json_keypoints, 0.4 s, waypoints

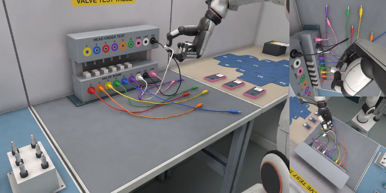R 650 -63 1069, 51 82 -26, -7 -26 -96, 0, tips 24 51 154, 26 79 157, 10 64 89, -14 61 80, -31 59 72. Base. Camera -83 460 1312, 77 -45 -45, -50 -87 1
{"arm": {"points": [589.1, -161.8, 1100.3, 650.7, -60.7, 1078.2, 649.2, -66.0, 1059.0], "thumb": [23.7, 51.3, 153.7], "index": [26.3, 79.1, 156.8], "middle": [9.5, 63.9, 89.2], "ring": [-14.2, 61.4, 79.6], "little": [-31.1, 59.3, 72.4]}, "base": [0.0, 0.0, 0.000]}

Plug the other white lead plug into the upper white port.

{"arm": {"points": [680.8, -168.0, 1070.5, 727.5, -57.3, 1077.7, 727.5, -57.8, 1057.7], "thumb": [25.7, 60.0, 150.0], "index": [27.9, 70.2, 152.0], "middle": [9.5, 63.4, 89.0], "ring": [-14.4, 61.6, 79.9], "little": [-30.5, 59.4, 72.7]}, "base": [-0.3, 0.4, 0.000]}
